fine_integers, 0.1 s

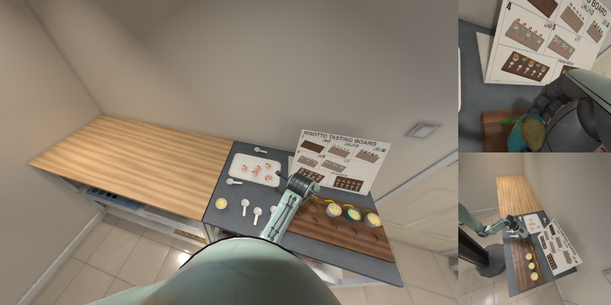R 548 -214 93, 1 -1 -100, 74 -68 1, 50, tips 19 21 149, 30 89 150, 8 90 150, -13 52 67. Base. Camera 107 21 787, 66 18 -73, 26 -96 0
54847,-21410,9254,28661,12596,171,5008,1949,2075,14875,3043,8947,15015,819,9039,14983,-1344,5152,6741,0,0,0

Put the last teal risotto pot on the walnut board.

54095,-26403,9484,28774,12526,94,3531,1965,3010,14757,2991,8573,14937,821,8573,14865,-1340,5071,6795,11,2,3
